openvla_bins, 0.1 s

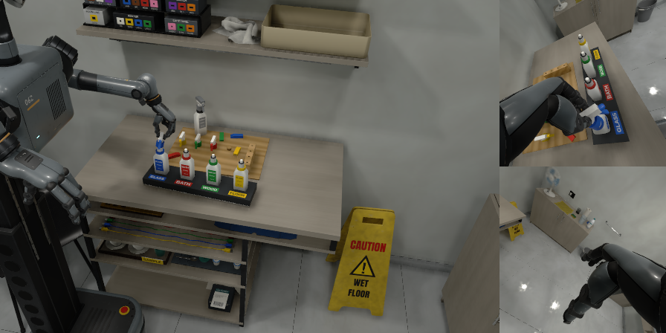R -390 74 870, -4 79 61, 99 13 -11, 96, tips 17 -13 122, 29 106 123, 6 107 125, -18 107 121. L -363 -131 1799, -28 85 44, -96 -20 -21, 8, tips 17 -32 123, 24 -56 125, 6 -57 125, -14 -43 56. Base. Camera 2051, 4 -79 -61

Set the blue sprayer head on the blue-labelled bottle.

128 128 128 128 128 128 255 128 128 128 128 128 128 128 128 128 128 128 128 126 129 127 131 131 125 0 128 128 128 128 128 128 128 128 128 128 128 128 128 128 128
